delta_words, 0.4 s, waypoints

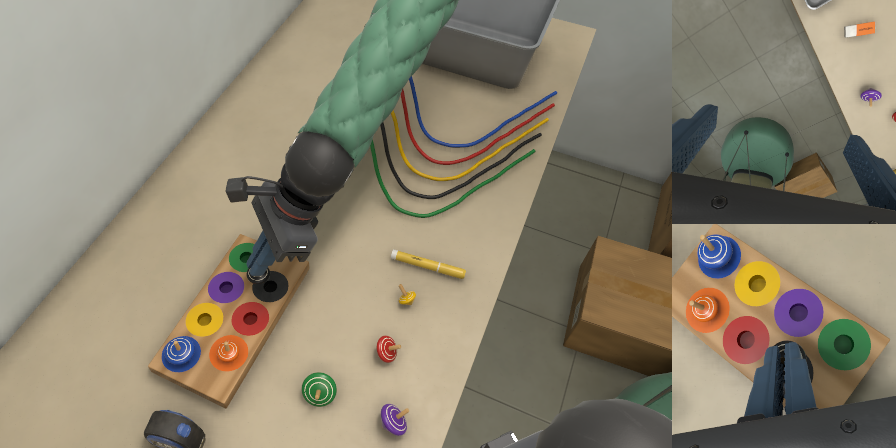R -123 764 488, -47 86 -19, -39 0 92, 4. L 144 545 77, 0 100 0, -39 0 92, 110. Camera 849, -1 81 59, 100 1 0

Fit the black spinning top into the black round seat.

R right 15 down 16 tipright 1 close 4 L right 0
